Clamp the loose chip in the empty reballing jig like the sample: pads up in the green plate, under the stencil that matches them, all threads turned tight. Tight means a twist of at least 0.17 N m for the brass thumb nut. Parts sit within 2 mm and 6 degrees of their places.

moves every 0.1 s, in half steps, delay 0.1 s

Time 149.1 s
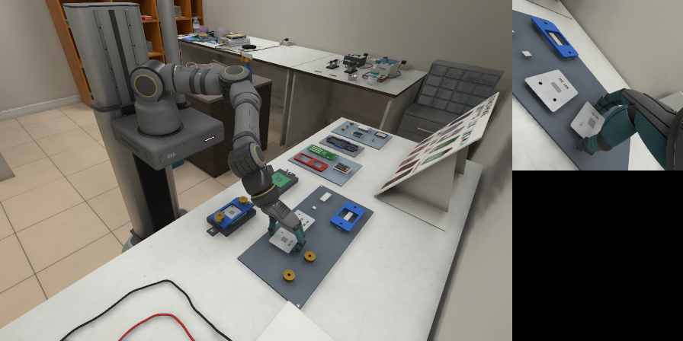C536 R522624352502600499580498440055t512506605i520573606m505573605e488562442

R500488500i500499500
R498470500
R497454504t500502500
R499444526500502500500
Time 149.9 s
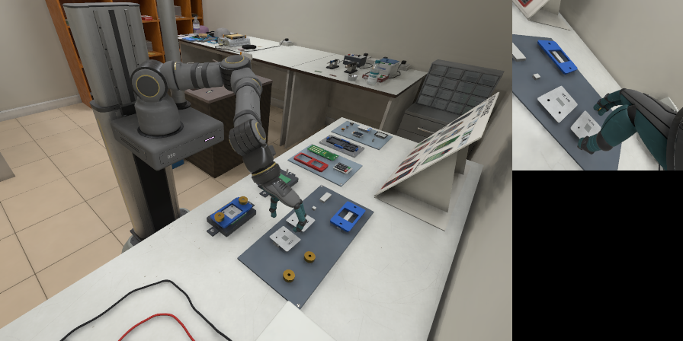C536 R522613361502600498579497438053t513507605i520573606m505572605e488556452

R500500569t500501500i500499500m500499500e490496567
Re495500530
R499500504i500499500
Rt500499500m500499500
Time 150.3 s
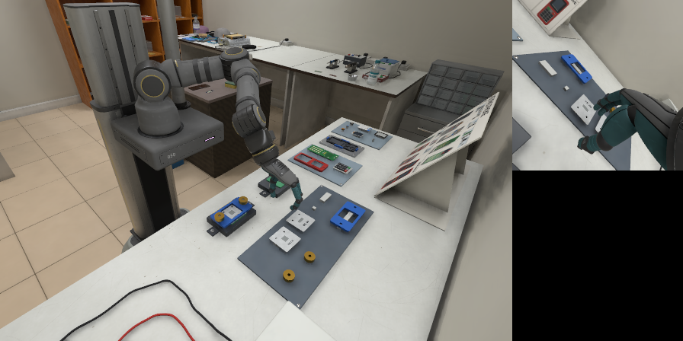C536 R522612375502600499578498437051t513508605i520572606m505571605e487554466

Rt500501500
R499500492
R498502469500502500500t500498500i500502500m500502500
R496504444500506500500t500494500i500505500m500506500
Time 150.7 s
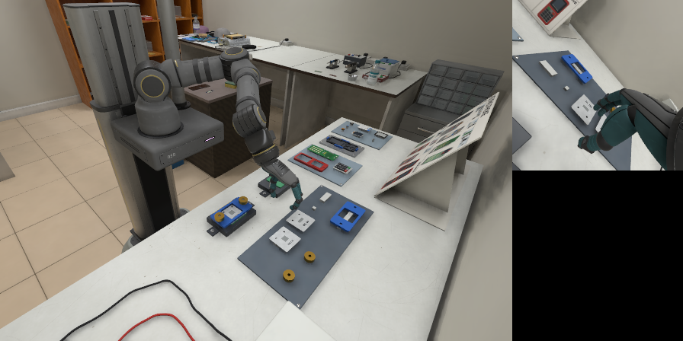C536 R522612375502600499578498437050t513508605i520572606m505570606e487554466

R494504420500508500500t500492500i500506500m500508500
R496506410500508500500i500505500
R496508414500508500500e504516423
R497508428e501522437
